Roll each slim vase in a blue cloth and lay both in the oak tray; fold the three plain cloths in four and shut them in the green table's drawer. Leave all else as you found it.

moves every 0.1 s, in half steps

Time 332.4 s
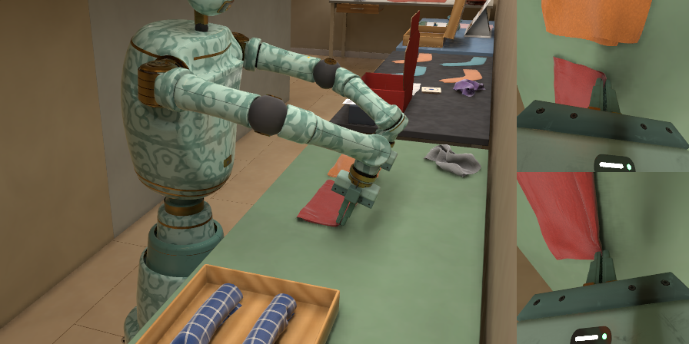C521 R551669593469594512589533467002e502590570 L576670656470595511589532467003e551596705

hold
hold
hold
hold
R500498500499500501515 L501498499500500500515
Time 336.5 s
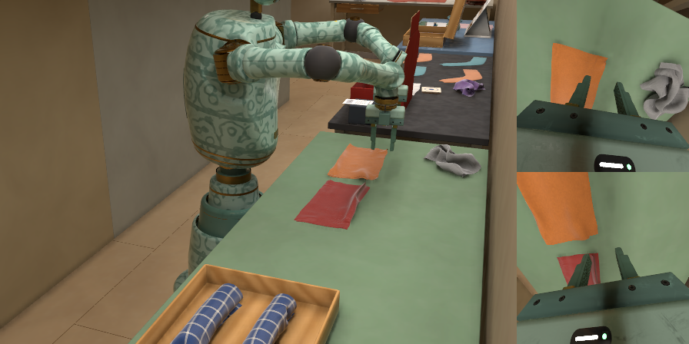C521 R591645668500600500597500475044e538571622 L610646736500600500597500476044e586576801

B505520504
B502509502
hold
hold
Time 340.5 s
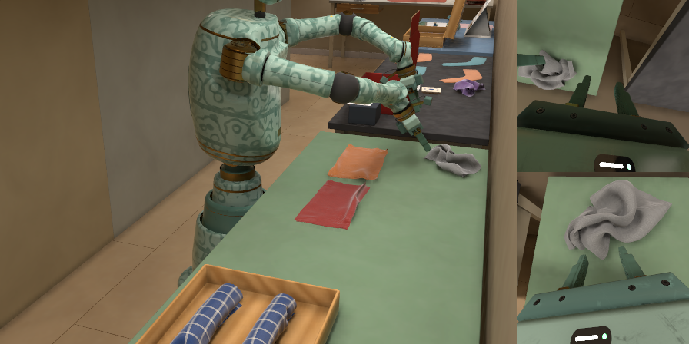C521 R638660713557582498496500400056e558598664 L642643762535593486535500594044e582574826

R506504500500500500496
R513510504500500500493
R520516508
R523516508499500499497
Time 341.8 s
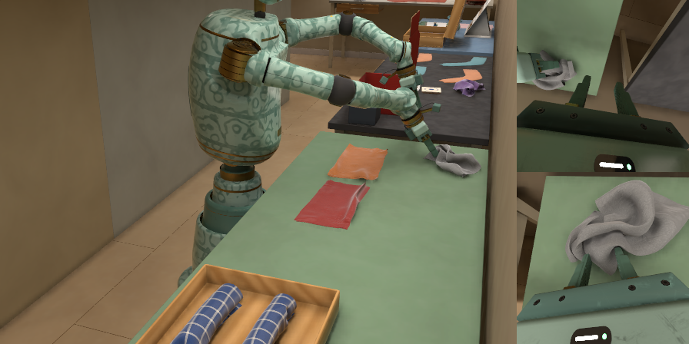C521 R647667716557582498496500400043e558603678 L642643762535593486535500594044e582574826

R500508500
R499512501
R499514501
R500514500
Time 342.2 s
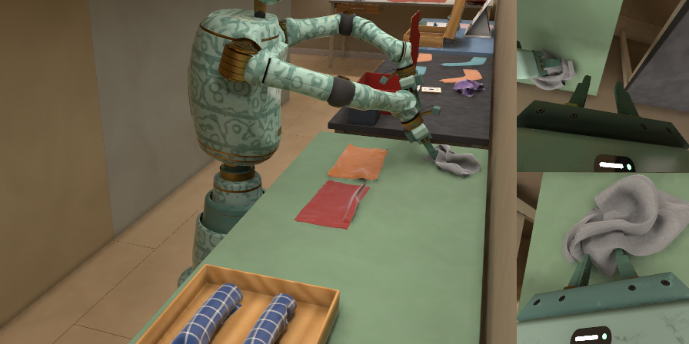C521 R647670716557582498496500400043e557605679 L642643762535593486535500594044e582574826

R500510500
hold
hold
hold
R499502499500500500493
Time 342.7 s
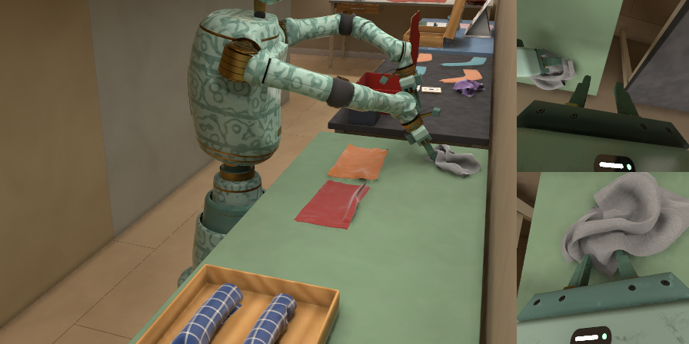C521 R647671716557582497496500400043e557605680 L642643762535593486535500594044e582574826

hold
hold
hold
R499504501500500500493
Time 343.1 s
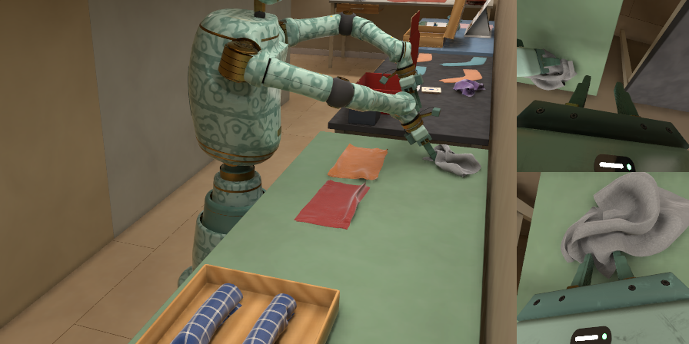C521 R647671716557582497496500400036e557605680 L642643762535593486535500594044e582574826

hold
hold
hold
R499504499501500501494
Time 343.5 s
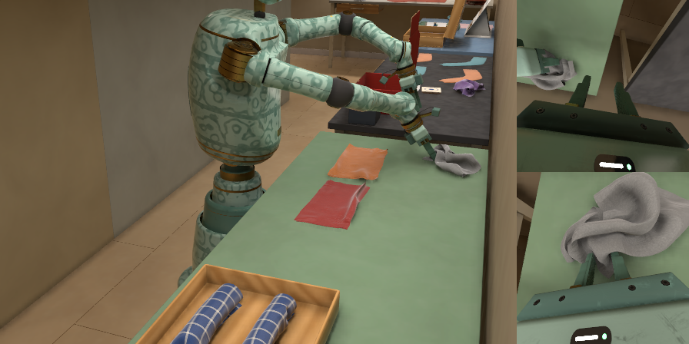C521 R647671716558582497496499400024e557605680 L642642762535593486535500594044e582574826

hold
hold
hold
R499504501500500500494
hold
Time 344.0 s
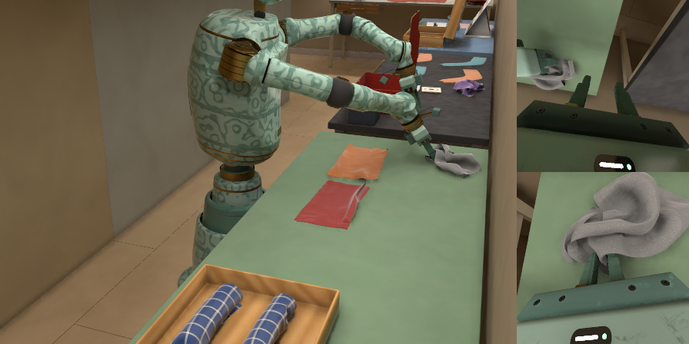C521 R647671716558582497496500400018e557605680 L642642762535593486535500594044e582574826

hold
hold
R499504499501500501493
hold
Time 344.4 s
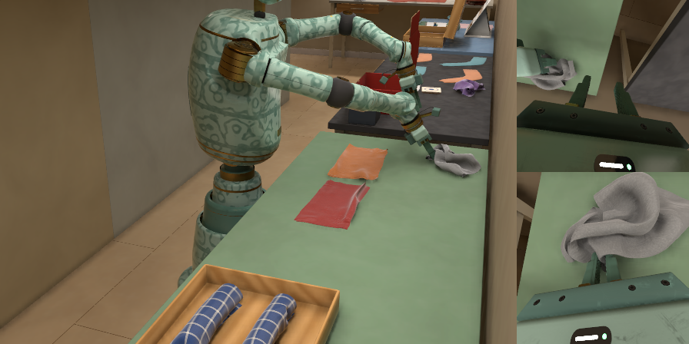C521 R647671716558582498496500400011e557605680 L642642762535593486535500594044e582574826

hold
hold
R499504501500500500496
hold
R499504499
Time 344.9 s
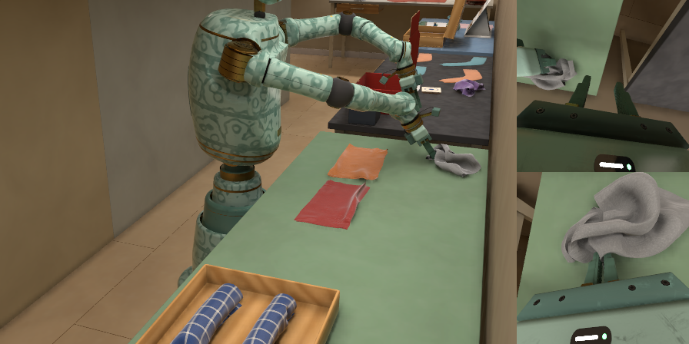C521 R647670716558581498496500400006e557605680 L642642762535593486535500594044e582574826

hold
hold
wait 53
R496498496
R491492492 L500502497
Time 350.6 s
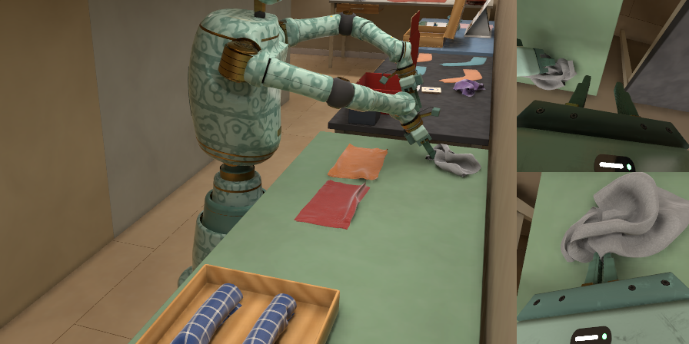C521 R647670716558582498496500400005e557605679 L642643762535593486535500594044e582574826

R489486489500500500495 L501502496
R486480486 L501502496
R483478486 L500502494
R483480486 L500504494
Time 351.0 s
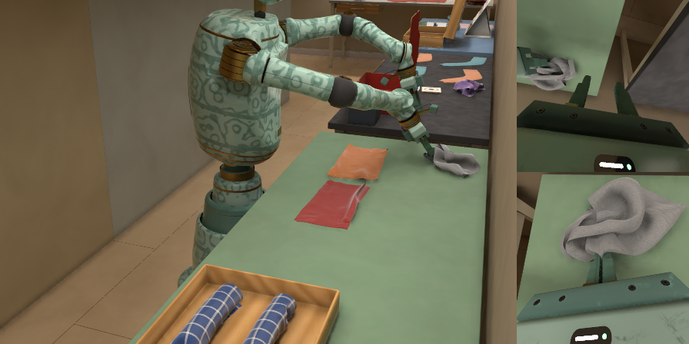C521 R644666713558581498496500400002e557603671 L642643761535593486535500594044e582575825

R483482483 L501504493
R480484480500502503500 L503506492
R477486477500502506500 L504510484
R474486475501502507500 L506514477
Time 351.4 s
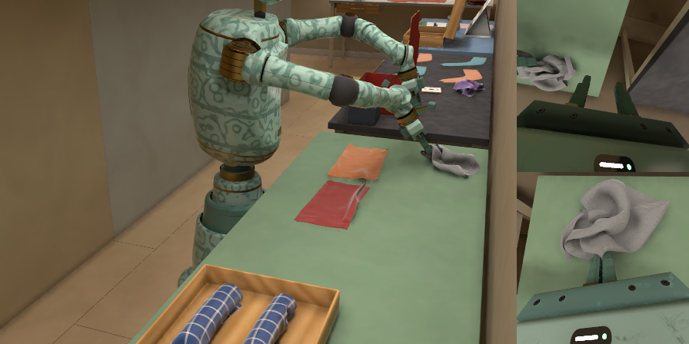C521 R639663709556583497495500400002e557600664 L644645758535593486535500594044e583576823

R470486470500502508500 L506518472
R467486468501502510500 L506520466
R466486469501504513500 L507520465
R466488469501504513500 L507522465
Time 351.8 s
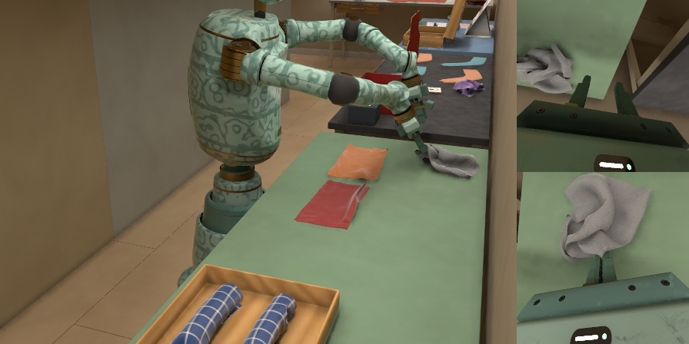C521 R633660702550587497493500400002e556596655 L645650751535593487535500594044e586579816

R470488470500504511500 L507520465
R472492472500504511500 L506518469
R476492479500504508500 L504514473
R482492484500502506500 L503512480
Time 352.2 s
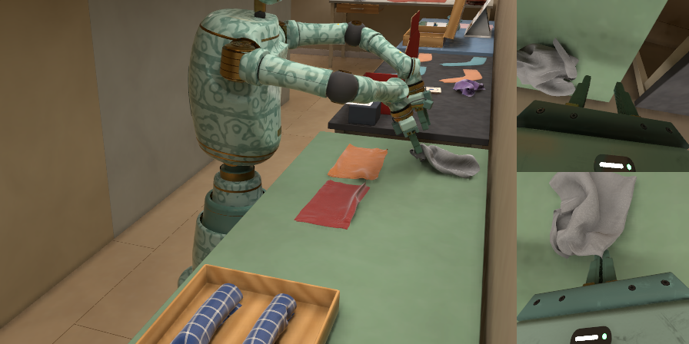C521 R627658697544590496491500400002e554593649 L647654745535593487535500594044e588582809

R490496490 L501506490
R496498496500500503500
hold
hold
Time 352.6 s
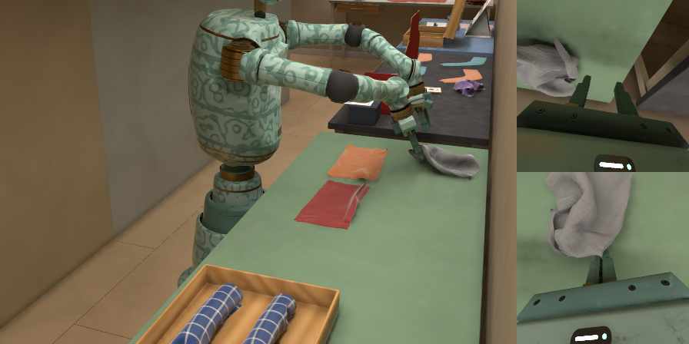C521 R626658696542591496491500400002e554593647 L647655744535593487535500594044e588582807

hold
hold
L499506496503510503497
L497514489506520506495
L497520483506528508500
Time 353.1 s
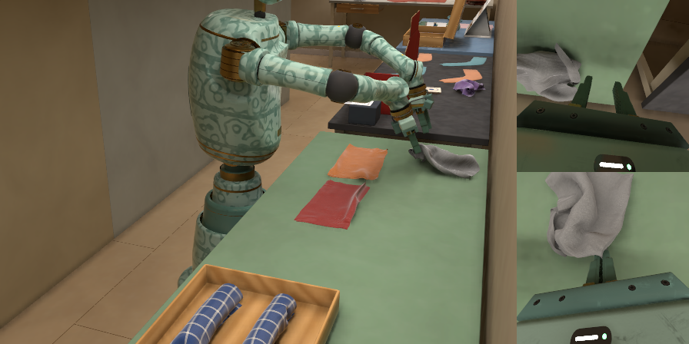C521 R626658696542591496491500400002e554593647 L647657743531594486544499590039e588584806

L496522482506534508497
L496522482506536508500
L494522483506534508497
L497518486506528508500
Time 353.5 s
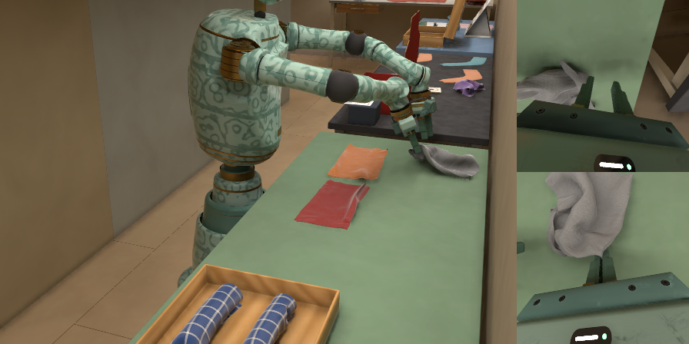C521 R626658696542591496491500400002e554593647 L646662739520596483565499576033e588589800

L497514489504522507500
L497508494503512503500
L499502499500504500500
hold
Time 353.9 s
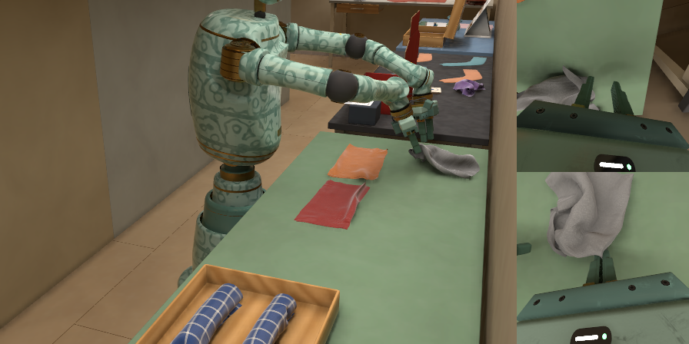C521 R626658696542591496491500400002e554593647 L646663738517597483571500570033e588591797

hold
R499488499 L499498501
R499476496
R499466496
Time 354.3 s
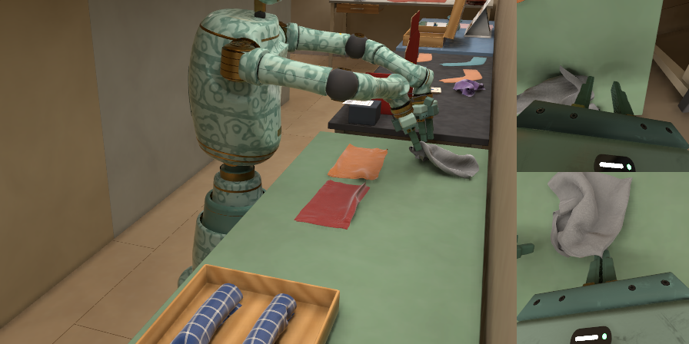C521 R626655695542591496491500400002e554591647 L646663738517597483571500570033e588591797

R497462494
R497460494
R497460492
R496460490500500503500
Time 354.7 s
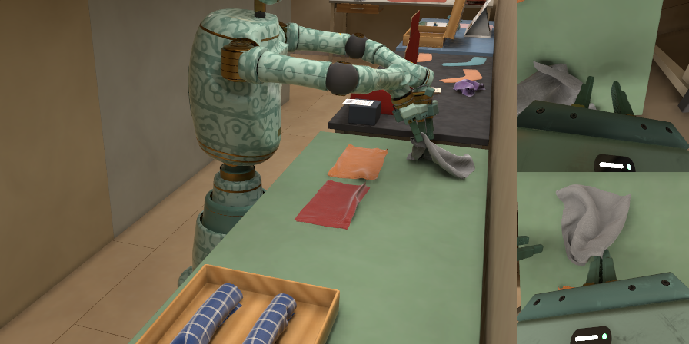C521 R626647694542591496491500400002e553586645 L646663738517597483571500570033e588591797

R493462487500498506500
R490466482500496511500
R487466479501494516500
R486468477501494521500
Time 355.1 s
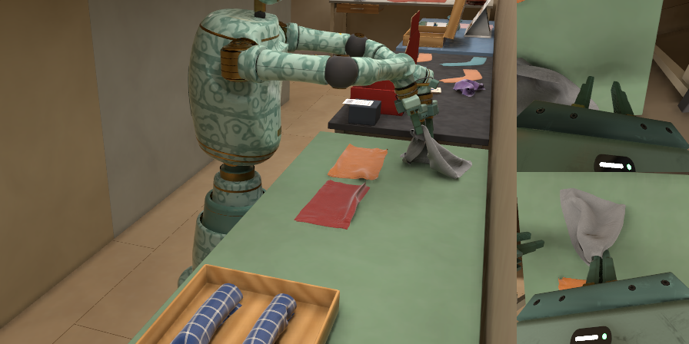C521 R624639690534594498494500400002e552581642 L646663738517597483571500570033e588591797

R487470476501492521500
R487476479500492520500
R490480484500494514500
R493490493500498508500
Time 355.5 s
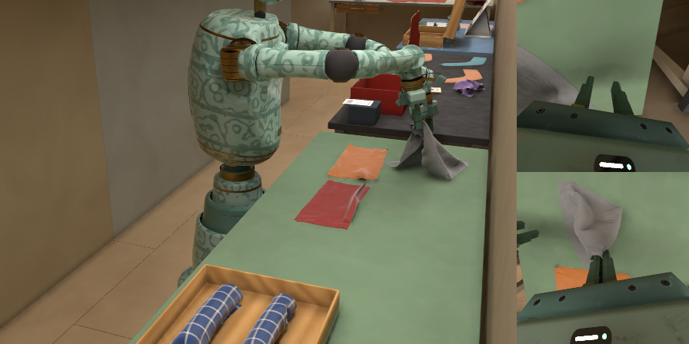C521 R622635686521598500499500400002e552577642 L646663738517597483571500570033e588591797

hold
hold
R500498500
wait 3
R493504487 L484494496501498501503
